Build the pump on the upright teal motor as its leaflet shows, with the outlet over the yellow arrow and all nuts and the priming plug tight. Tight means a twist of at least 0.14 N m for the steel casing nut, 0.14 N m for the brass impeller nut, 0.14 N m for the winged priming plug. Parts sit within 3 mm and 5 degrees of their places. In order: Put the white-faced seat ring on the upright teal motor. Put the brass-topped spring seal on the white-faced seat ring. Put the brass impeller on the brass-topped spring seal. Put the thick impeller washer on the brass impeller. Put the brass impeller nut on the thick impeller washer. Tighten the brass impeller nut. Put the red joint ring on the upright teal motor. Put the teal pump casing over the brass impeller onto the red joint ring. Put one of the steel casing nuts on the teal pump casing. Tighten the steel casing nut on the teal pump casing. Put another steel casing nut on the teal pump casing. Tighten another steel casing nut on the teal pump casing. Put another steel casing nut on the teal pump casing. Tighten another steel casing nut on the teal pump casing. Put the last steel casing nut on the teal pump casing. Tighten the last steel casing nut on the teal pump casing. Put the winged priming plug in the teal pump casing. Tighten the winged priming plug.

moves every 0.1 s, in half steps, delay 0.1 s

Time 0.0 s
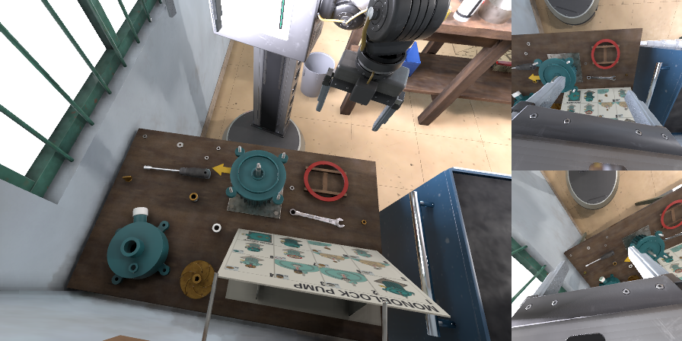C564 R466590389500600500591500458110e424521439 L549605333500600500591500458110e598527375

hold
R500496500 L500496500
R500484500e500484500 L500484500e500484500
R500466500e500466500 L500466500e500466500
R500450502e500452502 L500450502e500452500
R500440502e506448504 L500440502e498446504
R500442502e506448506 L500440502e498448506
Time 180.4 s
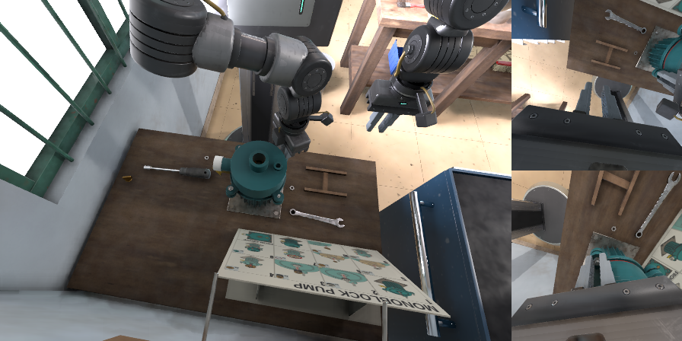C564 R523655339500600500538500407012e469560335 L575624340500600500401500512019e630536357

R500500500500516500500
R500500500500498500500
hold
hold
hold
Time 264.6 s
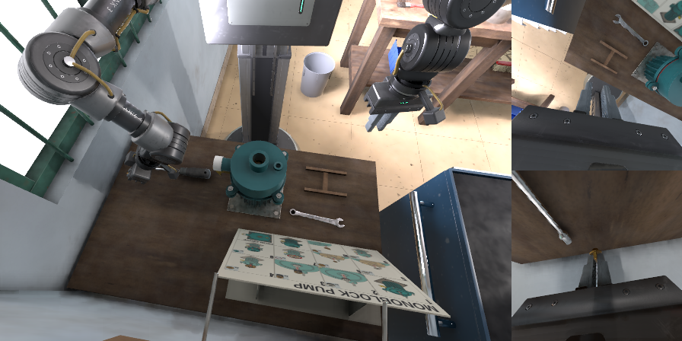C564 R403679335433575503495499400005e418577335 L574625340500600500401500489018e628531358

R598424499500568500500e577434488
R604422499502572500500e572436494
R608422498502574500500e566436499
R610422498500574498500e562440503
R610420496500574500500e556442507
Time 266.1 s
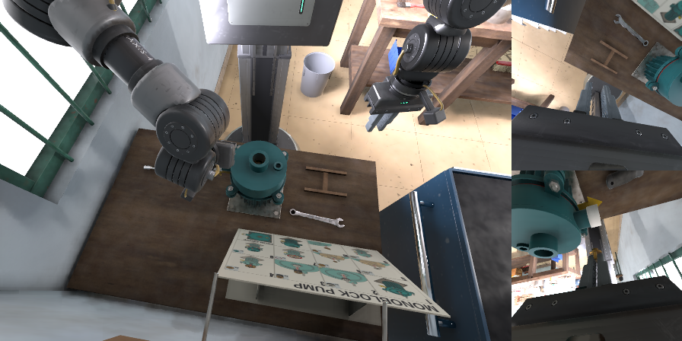C564 R482628331515575564403499523005e436548335 L574625340500600500401500489018e628531358

R636486473500590498500
R626512472500584496500
R608532474500574496500
R571544482500550496500
R541544490500530498500
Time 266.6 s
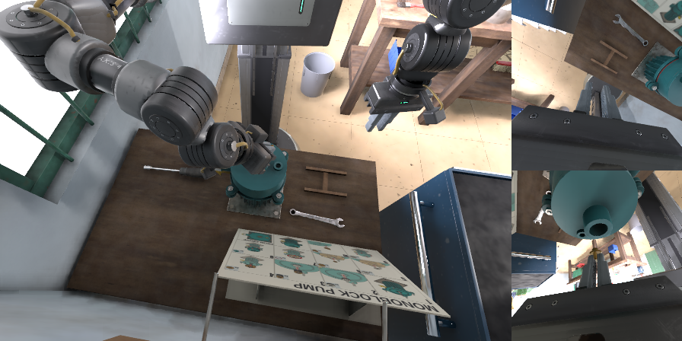C564 R512627326552575541438500579005e423568333 L574624340500600500401500489018e628531358

R514528495
R504514498
hold
hold
hold
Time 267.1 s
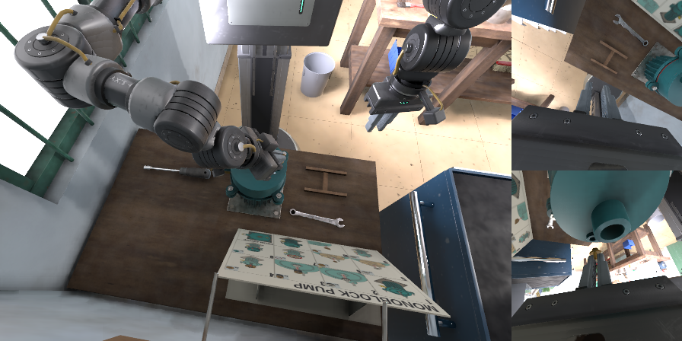C564 R517633324558574534449500586005e423575333 L574625340500600500401500489018e628531358

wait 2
R500502500
R502504500
R502508500
R500510500
R500510500
R500510500
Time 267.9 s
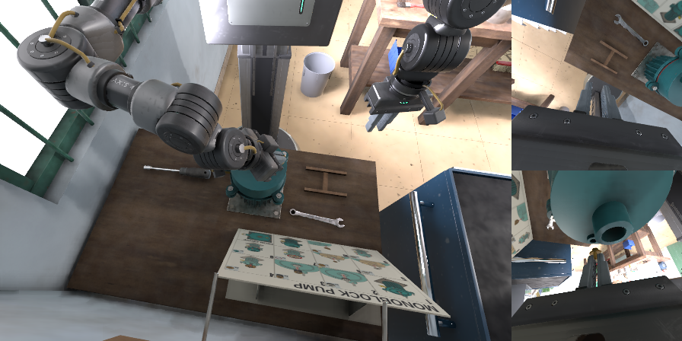C564 R517634324558574534449500586005e423576333 L574625340500600500401500489018e628531358

R500512500
R500512500
R500512500
R500510500
R500512500
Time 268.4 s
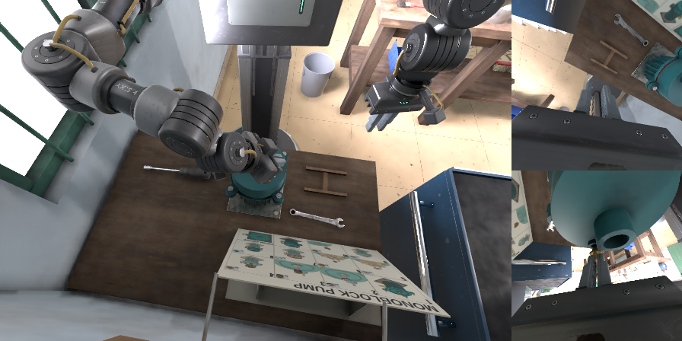C564 R517637324558574534449500586005e424578333 L574625340500600500401500489018e628531358

R500510500
R500500500
hold
hold
hold
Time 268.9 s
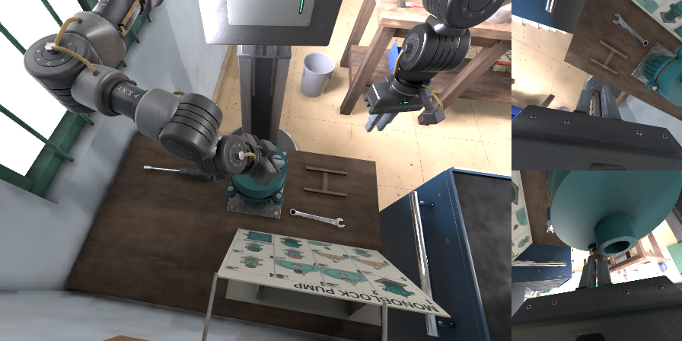C564 R517639324558574534449500586005e424579333 L574625340500600500401500489018e628531358

hold
hold
R502496500500516500500
R502498500500532500500
R502498498498542500500
R502496498500544498500
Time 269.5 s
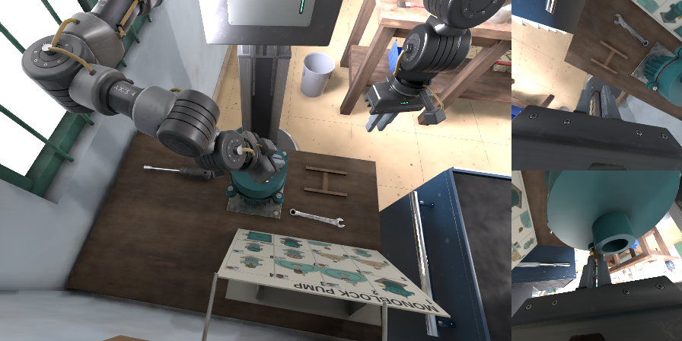C564 R517638324560575529457500590005e420580334 L574625340500600500401500489018e628531358

R502496498500542498500
R502498500500542498500
R500498498500542500500
R498500500500542500500
R498498498500542500500
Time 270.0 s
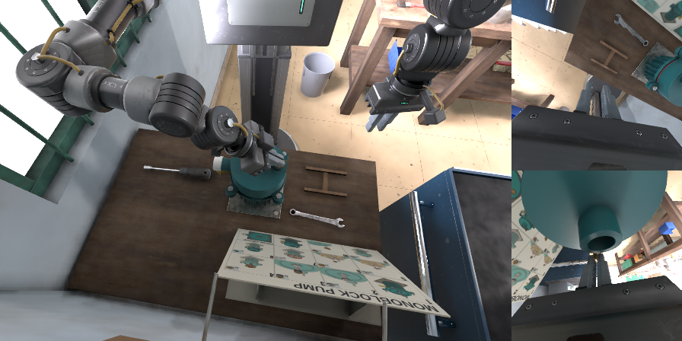C564 R518638323567574506491500600005e412586337 L574625340500600500401500489018e628531358

R500498500500538500500
R500500498500526500500
R500500500
R500500500
hold
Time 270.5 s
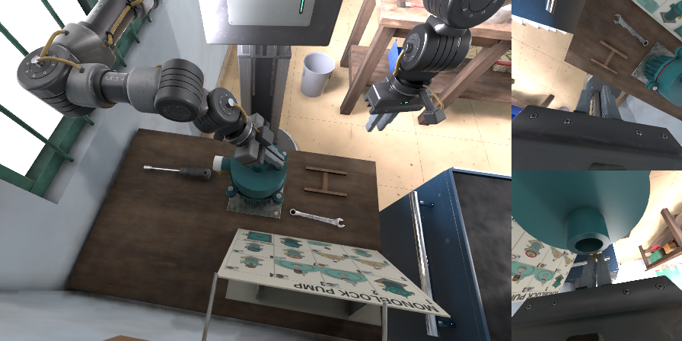C564 R517638323566574489517500599005e411588338 L574625340500600500401500489018e628531358

hold
R500502500
R498504502
hold
R498504502
hold
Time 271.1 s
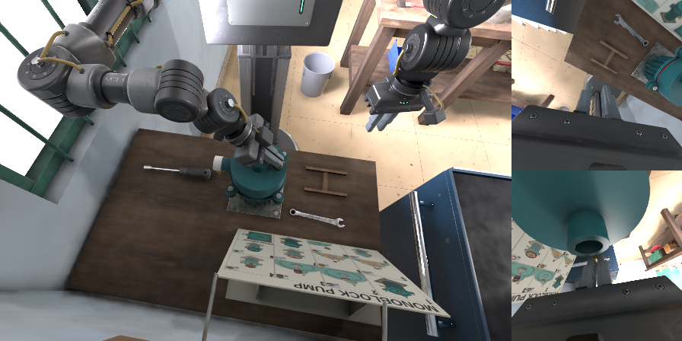C564 R517638323566574489516500599005e410589338 L574625340500600500401500489018e628531358

R500502500
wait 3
R500502500
hold
R500504500
R500504500500506502500
R500504500500518502500
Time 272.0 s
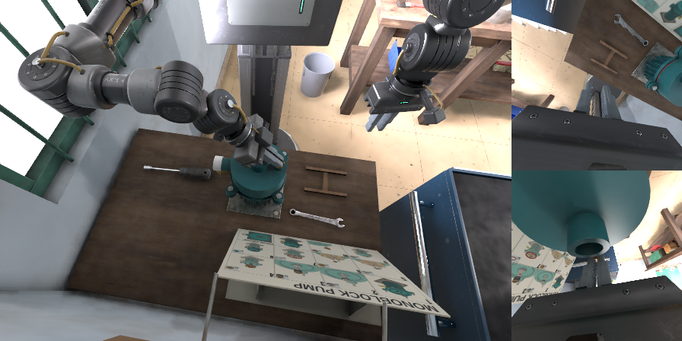C564 R517639323566574489517500599005e410589339 L574624340500600500401500489018e628531358

R500504498500528502500
R500504498500532500500
R500504498502532500500
R500504498502532500500
R500502498500532500500
